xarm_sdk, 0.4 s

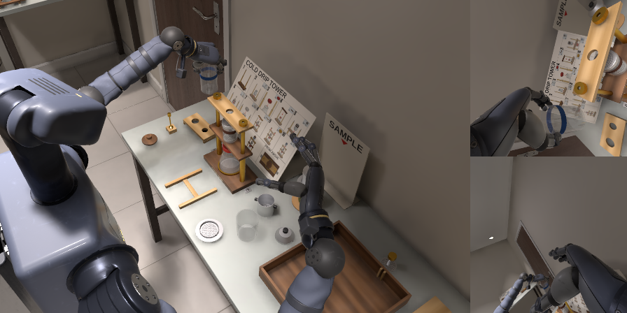R 469 -97 570, -24 97 -5, 87 24 43, 96, tips 15 -12 123, 21 106 124, 4 106 125, -13 107 122, -28 104 102. L 631 528 350, 20 44 -88, -91 42 0, 53, tips 16 -12 124, 24 -80 125, 7 -80 125, -10 -41 57, -22 -41 51. Base. Camera 70 -591 1251, 35 59 -73, 86 -51 0
right.set_servo_cartesian([469.3, -97.2, 570.1, 97.2, -64.4, -172.8])
right.set_gripper_position(850)
right.move_thumb(14.9, -12.0, 123.1)
right.move_index(21.1, 105.7, 124.2)
right.move_middle(3.9, 106.3, 125.3)
right.move_ring(-12.5, 106.7, 121.6)
right.move_little(-28.1, 104.4, 102.2)
left.set_servo_cartesian([631.4, 527.7, 350.5, 179.9, 28.9, -115.0])
left.set_gripper_position(466)
left.move_thumb(15.9, -12.4, 124.3)
left.move_index(24.1, -80.2, 125.4)
left.move_middle(6.6, -80.0, 125.3)
left.move_ring(-10.1, -41.0, 57.1)
left.move_little(-21.6, -41.4, 51.5)
base.move(0.0, 0.0, 0.0)

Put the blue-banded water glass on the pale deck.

right.set_servo_cartesian([469.3, -97.9, 570.0, 97.2, -64.4, -172.8])
left.set_servo_cartesian([637.0, 458.0, 425.8, 179.9, 28.5, -116.3])
left.set_gripper_position(335)
left.move_thumb(17.2, -34.8, 120.4)
left.move_index(22.9, -69.6, 123.7)
left.move_middle(6.3, -67.3, 122.3)
left.move_ring(-10.0, -43.4, 55.6)
left.move_little(-21.5, -42.1, 50.7)
